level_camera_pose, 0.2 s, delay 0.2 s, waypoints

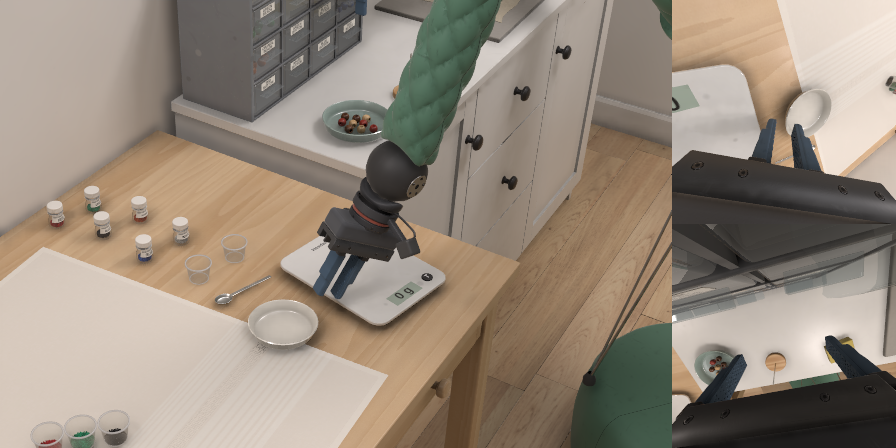R 102 897 1987, 0 100 0, 52 0 85, 110. L 19 1048 1292, -43 88 -19, -79 -47 -39, 23. Camera 1856, 2 58 81, 100 -3 0
R525724747500600500552500585110 L505762573457588481421453461023

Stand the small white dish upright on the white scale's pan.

L503762574459589479422454457023
